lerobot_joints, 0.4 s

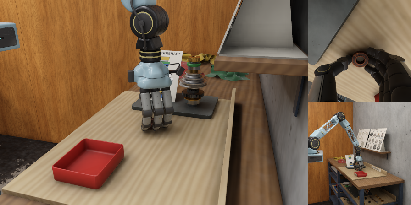R joints -40 49 -17 107 28 28 49, 625 282 35, 0 0 -100, 70 -71 0, 47, tips 0 -34 176, 30 28 177, 0 36 178, -30 27 177. Torso joints 648. Camera 960 -362 373, -42 83 -37, 90 45 -2
{"j1.pos": -39.7, "j2.pos": 49.2, "j3.pos": -16.8, "j4.pos": 107.4, "j5.pos": 27.9, "j6.pos": 27.6, "j7.pos": 48.9, "grip.pos": 31, "thumb_x.pos": 0.0, "thumb_y.pos": -34.1, "thumb_z.pos": 175.6, "index_x.pos": 30.3, "index_y.pos": 27.8, "index_z.pos": 177.0, "middle_x.pos": 0.0, "middle_y.pos": 35.9, "middle_z.pos": 178.0, "ring_x.pos": -30.3, "ring_y.pos": 27.1, "ring_z.pos": 177.2, "t1.pos": 648.4}

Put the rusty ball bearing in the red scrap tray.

{"j1.pos": -39.3, "j2.pos": 46.9, "j3.pos": -17.8, "j4.pos": 109.0, "j5.pos": 27.6, "j6.pos": 28.6, "j7.pos": 49.2, "grip.pos": 21, "thumb_x.pos": 0.0, "thumb_y.pos": -25.8, "thumb_z.pos": 173.6, "index_x.pos": 30.3, "index_y.pos": 27.6, "index_z.pos": 177.1, "middle_x.pos": 0.0, "middle_y.pos": 23.8, "middle_z.pos": 176.6, "ring_x.pos": -30.3, "ring_y.pos": 26.8, "ring_z.pos": 177.2, "t1.pos": 648.4}
